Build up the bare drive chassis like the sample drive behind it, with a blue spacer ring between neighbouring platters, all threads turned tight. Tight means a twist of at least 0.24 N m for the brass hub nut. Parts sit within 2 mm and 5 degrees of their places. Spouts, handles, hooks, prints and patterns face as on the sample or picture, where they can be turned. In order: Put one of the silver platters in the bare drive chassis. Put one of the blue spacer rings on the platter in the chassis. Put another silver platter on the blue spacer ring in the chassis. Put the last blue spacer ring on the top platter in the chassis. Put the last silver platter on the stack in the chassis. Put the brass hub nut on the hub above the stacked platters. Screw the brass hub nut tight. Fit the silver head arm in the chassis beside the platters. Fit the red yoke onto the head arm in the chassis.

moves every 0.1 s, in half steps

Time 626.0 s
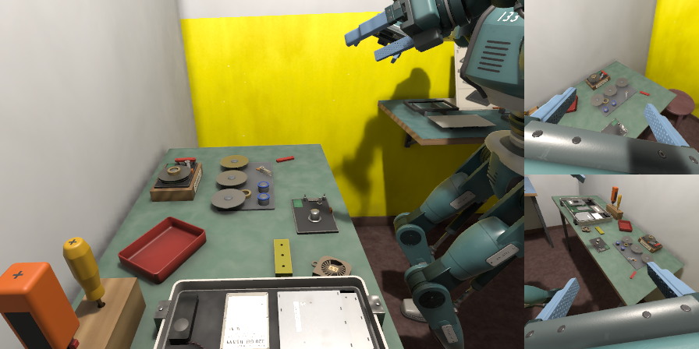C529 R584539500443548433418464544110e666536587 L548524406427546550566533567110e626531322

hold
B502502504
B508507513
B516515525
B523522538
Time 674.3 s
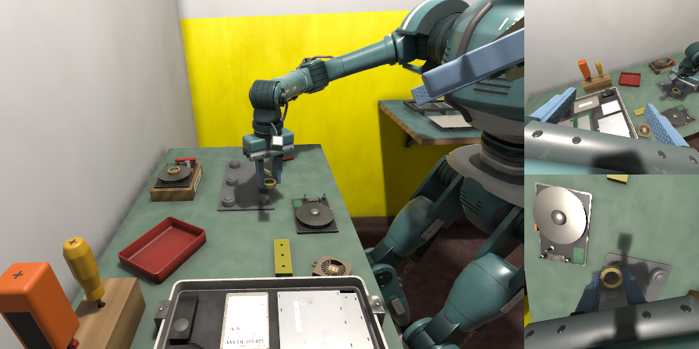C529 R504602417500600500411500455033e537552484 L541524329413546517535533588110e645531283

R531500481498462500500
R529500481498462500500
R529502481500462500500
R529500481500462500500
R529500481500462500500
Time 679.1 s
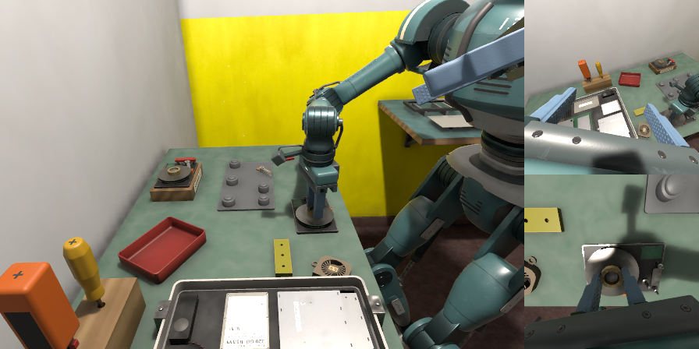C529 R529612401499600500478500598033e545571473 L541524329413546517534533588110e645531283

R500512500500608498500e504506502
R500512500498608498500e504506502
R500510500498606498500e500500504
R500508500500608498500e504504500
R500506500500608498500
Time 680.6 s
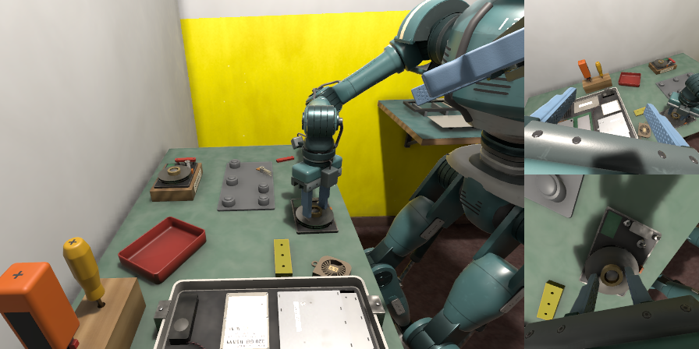C529 R529611400500600500572500570043e545570473 L541524329413546517535533588110e645531283

R500498502500388500500
R502498500498388500500
R500498500498388500500
R500500500500390500500
R500500500500390500500
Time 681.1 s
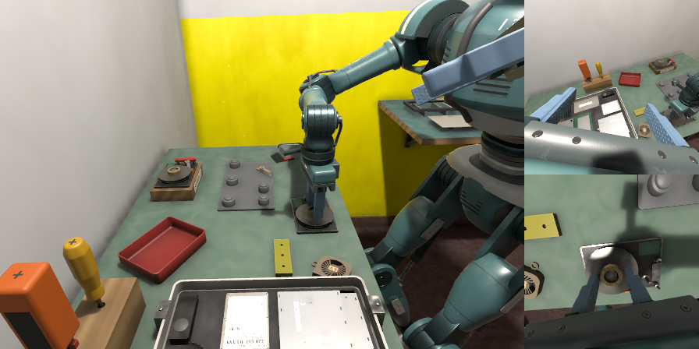C529 R529611401500600500487500599043e540562475 L541524329413546517535533588110e645531283

R500500500500388500500
R500500500500386500500
R500500500498388500500
R500500500498388500500
R500500500498388500500
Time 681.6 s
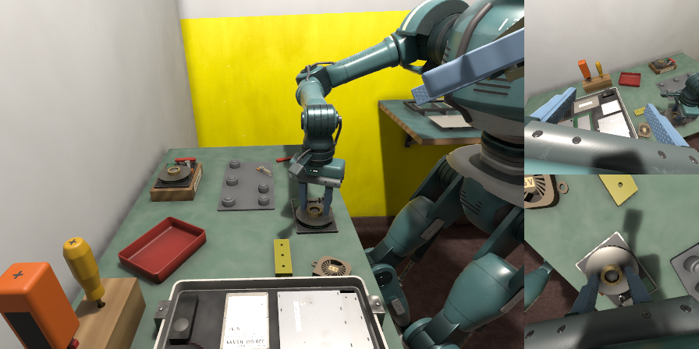C529 R529611401500600500409500540043e537555476 L541524329413546517535533588110e645531283

R500500500500388502500
R500500500500388502500
R500500500498388500500
R500500500500388500500
R500500500500388500500
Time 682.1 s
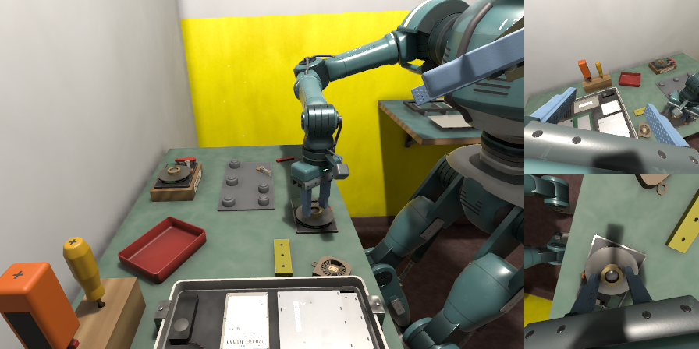C529 R529611400500600500425500434043e535550475 L541524329413546517535533588110e645531283

R502500500500388500500
R500500500498388500500
R500500500498390500500
R500500502500388500500
R500500500500388500500
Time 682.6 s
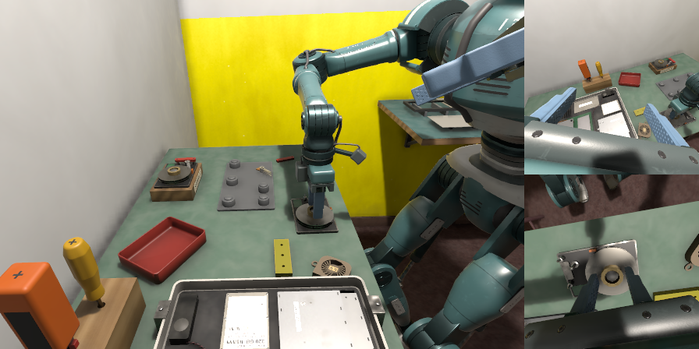C529 R529611401500600500517500401043e534546475 L541524329413546517535533588110e645531283

R500502500500388500500
R500504500498388500500
R500504500498388500500
R500504500500396502500
R500502500500434502500
